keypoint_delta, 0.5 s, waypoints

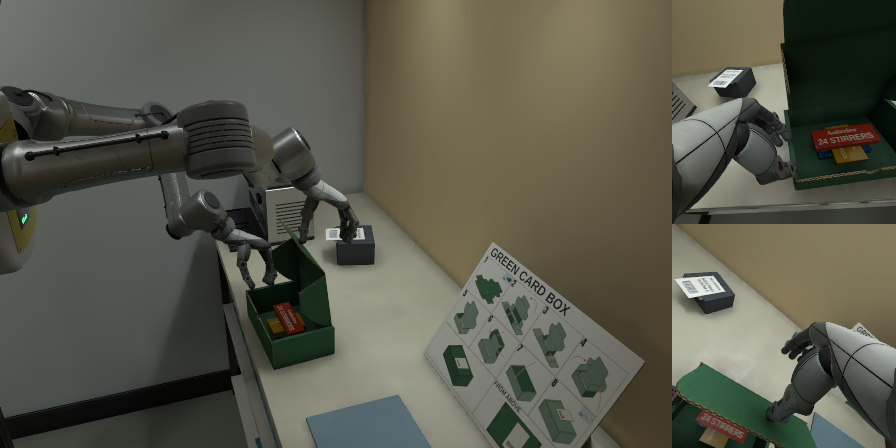R -31 578 1140, -13 99 -6, 92 14 37, 86, tips 10 0 134, 25 102 136, 7 102 136, -12 102 132. L -194 742 1211, 18 90 -39, -82 -8 -56, 32, tips 15 -27 134, 25 -76 135, 7 -76 135, -12 -76 132. Base. Camera 1651, 0 43 90, 100 1 0

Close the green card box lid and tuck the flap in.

R429548470500502499508498504t500500500i500500500m500500500r500500500 L499506499496500499503500504t499503501i500500500m500500500 B500500500
